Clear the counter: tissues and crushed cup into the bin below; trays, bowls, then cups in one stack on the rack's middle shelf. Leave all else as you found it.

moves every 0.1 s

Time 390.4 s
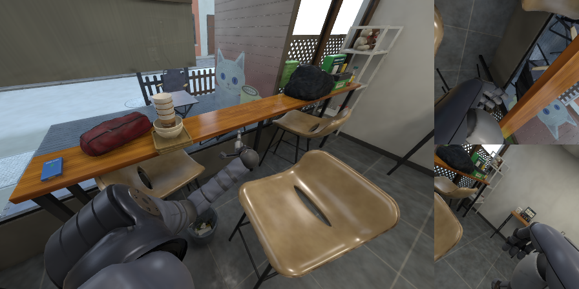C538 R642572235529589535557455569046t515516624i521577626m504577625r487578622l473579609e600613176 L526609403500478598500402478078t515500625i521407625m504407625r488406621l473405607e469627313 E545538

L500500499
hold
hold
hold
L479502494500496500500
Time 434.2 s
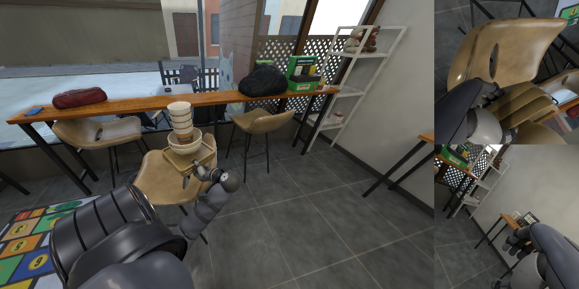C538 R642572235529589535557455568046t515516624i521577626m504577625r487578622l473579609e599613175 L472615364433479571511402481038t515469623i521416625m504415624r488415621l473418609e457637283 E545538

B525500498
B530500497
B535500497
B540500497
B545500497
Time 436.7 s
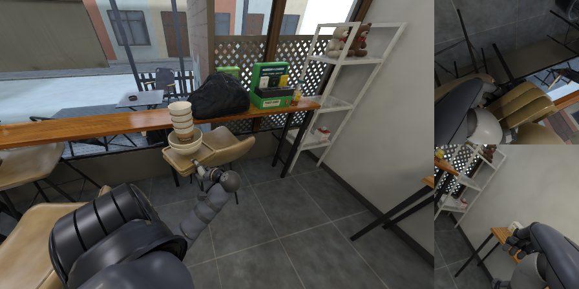C538 R642572235529589535557455569046t515516624i521577626m504577625r487578622l473579609e597613173 L472615364433479571511402481038t516469623i521416625m504415625r488415621l473418609e455637281 E545538

B562500499
B559500499
B555500500
B551500500
B546500500
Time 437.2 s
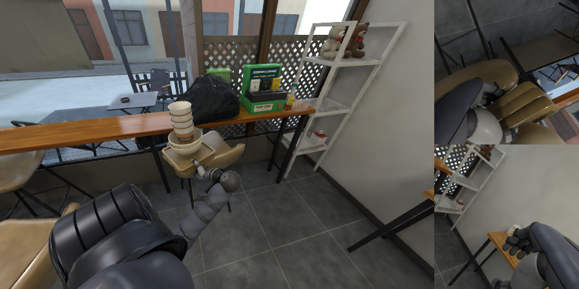C538 R642572235529589535557455569046t515516624i521577626m504577625r487578622l473579609e597613173 L472615364433479571511402481038t516469623i521416625m504415625r488415621l473418609e455637282 E545538

B542500500
B537500500
B533500500
B528500500
B522500500
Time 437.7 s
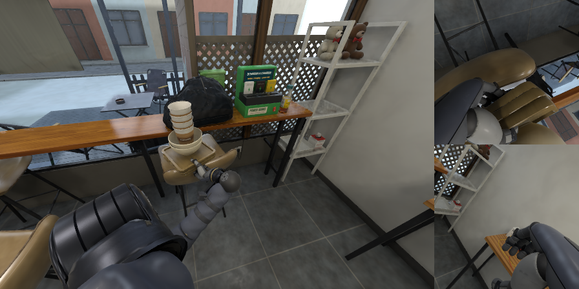C538 R642572235529589535557455569046t515516624i521577626m504577625r487578622l473579609e598613174 L472615364433479571511402481038t516469623i521416625m504415625r488415621l473418609e456637282 E545538

B516500500
B511500500
B506500500
hold
hold
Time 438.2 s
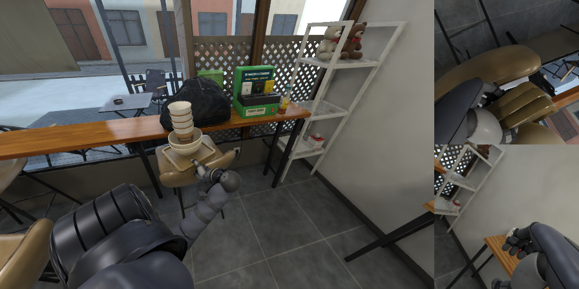C538 R642572235529589535557455569046t515516624i521577626m504577625r487578622l473579609e599613175 L472615364433479571511402481038t516469623i521416625m504415625r488415621l473418609e457637284 E545538

L500499498500500500500
L500499498
hold
Lt502482494
hold
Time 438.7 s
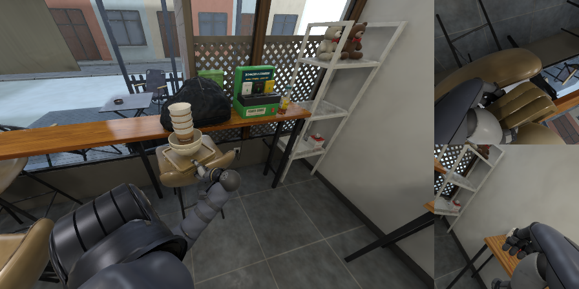C538 R642572235529589535557455569046t515516624i521577626m504577625r487578622l473579609e599613175 L472616364433482572510402485038t516469622i521416625m504415625r488415621l473418609e458637283 E545538

hold
Lt502482495m500515497
hold
L501496499
R500500497
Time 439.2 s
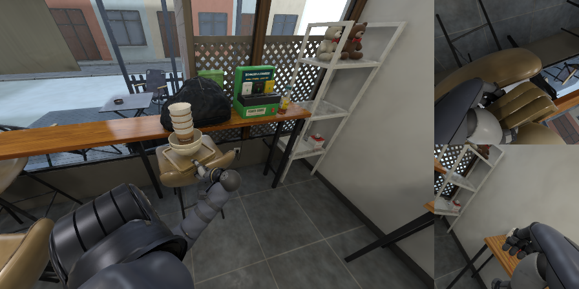C538 R642572235529589535557455569046t515516624i521577626m504577625r487578622l473579609e600613175 L472615364433482572510402485039t516469623i521416625m504415624r488415621l473418609e459637284 E545538

Lt502481494
hold
hold
hold
hold
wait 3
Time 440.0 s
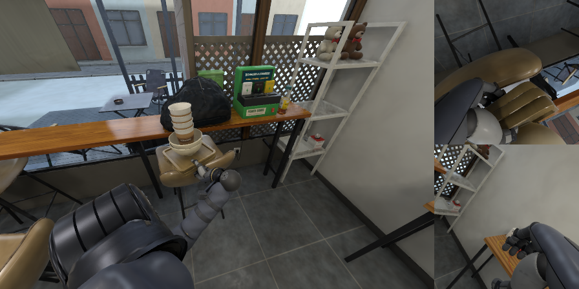C538 R642572235529589535557455569046t515516624i521577626m504577625r487578622l473579609e599613175 L472615364433482572510402485039t516469623i521416625m504415624r488415621l473418609e459637284 E545538

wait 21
R501500499 L499496499
B502500499
R500500498 B506500497
B512500495
B518500493
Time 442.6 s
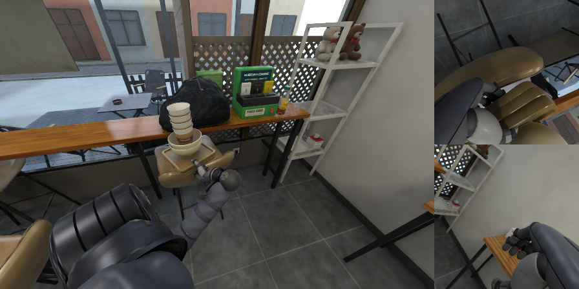C538 R642572235529589535557455568046t515516624i521577626m504577625r487578622l473579609e600613176 L472615364433482572510402484039t516469623i521416625m504415624r488415621l473418609e459637284 E545538

B523500491
L501497500 B529500488
B534500486
B539499485
B543499483
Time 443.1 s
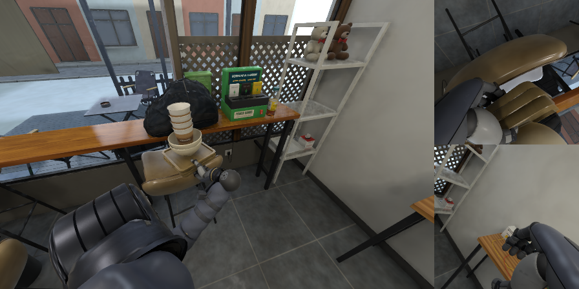C538 R642572235529589535557455569046t515516624i521577626m504577625r487578622l473579609e600613176 L472615364433482572510402485039t516469623i521416625m504415624r488415621l473418609e459637284 E545538

B548499483
B553499482
B557499479
B560499478
L502496499 B563499477
